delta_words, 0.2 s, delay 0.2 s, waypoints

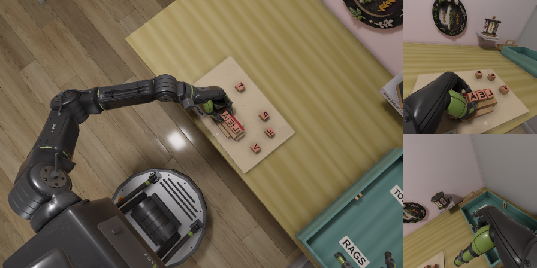R 359 672 -182, -7 56 83, 99 15 -2, 72, tips 15 -12 123, 16 105 124, 7 43 75, -10 40 66, -21 39 60. L 75 936 191, 46 69 -56, -79 3 -61, 8, tips 17 -32 124, 16 -64 125, 7 -45 62, -10 -43 56, -22 -42 51. Base. Camera 988, 0 99 14, 100 0 0

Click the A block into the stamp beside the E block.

R right 1 away 1 tipaway 0 close 1t500500500i501500500m500500501r500500501l500500500 L right 1 up 6 near 1 tipleft 1 close 8t503461480i508541477m500500500r500500500l501501500 B500500500
